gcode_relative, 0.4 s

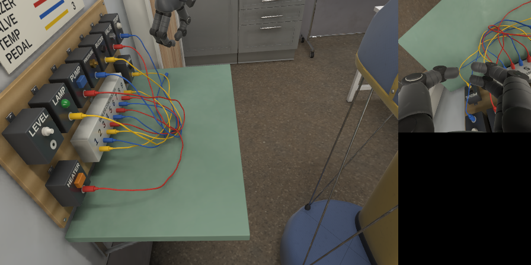R 691 -320 1055, 11 -5 -99, 56 83 2, 21, tips 0 -22 159, 15 22 160, -15 21 160. Base. Camera 534 523 1410, 10 -73 -67, -99 -4 -9

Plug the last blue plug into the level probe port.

G91 G1 X-31.1 Y-51.6 Z-29.8 A-0.1 B0.5 C-16.0 S21.0
